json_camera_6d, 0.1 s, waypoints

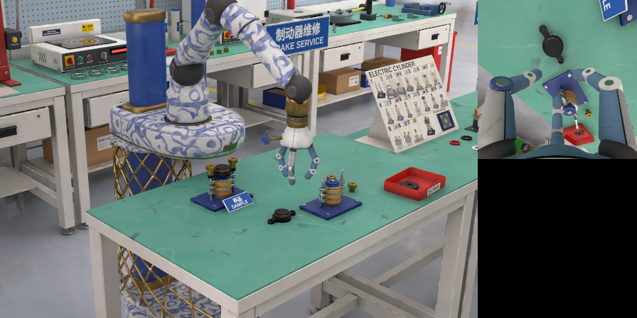R 159 46 1937, 0 94 35, 30 -33 89, 55, tips 0 -36 147, 31 18 147, -31 18 147. Base. Camera 848, 1 -94 -35
{"arm": {"position": [0.159, 0.046, 1.937], "rotation": [-0.954, -0.110, 0.279, 0.300, -0.333, 0.894], "gripper": 0.055, "thumb": [0.000, -0.036, 0.147], "index": [0.031, 0.018, 0.147], "middle": [-0.031, 0.018, 0.147]}, "base": [0.000, 0.000, 0.000]}

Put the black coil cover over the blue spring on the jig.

{"arm": {"position": [0.133, 0.088, 1.937], "rotation": [-0.956, -0.107, 0.273, 0.293, -0.337, 0.895], "gripper": 0.056, "thumb": [0.000, -0.036, 0.147], "index": [0.031, 0.018, 0.147], "middle": [-0.031, 0.018, 0.147]}, "base": [0.000, 0.000, 0.000]}
